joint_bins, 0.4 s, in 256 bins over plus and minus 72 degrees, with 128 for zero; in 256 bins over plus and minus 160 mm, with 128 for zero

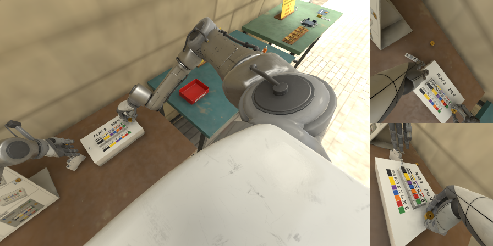R joints 67 47 -111 94 12 -24 87, 634 -130 79, 0 0 -100, 82 57 0, 17, tips 16 34 134, 26 67 136, 7 68 135, -11 44 65. L joints 30 34 -25 93 -124 77 -61, 618 84 193, 15 -88 -45, -27 -48 84, 40, tips 30 -104 101, 29 -155 104, 5 -166 111, -19 -156 105. Torso joints 935. Base. Head -43 58. Camera 104 -47 759, 38 -36 -85, -69 -73 0

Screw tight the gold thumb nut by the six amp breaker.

118 118 144 136 140 65 168 5 128 128 128 128 128 128 128 128 128 128 129 126 128 128 128 128 128 128 128 98 128 128 128 128 128 128 128 128 128 128 128 128 129 128 128 128 128 128
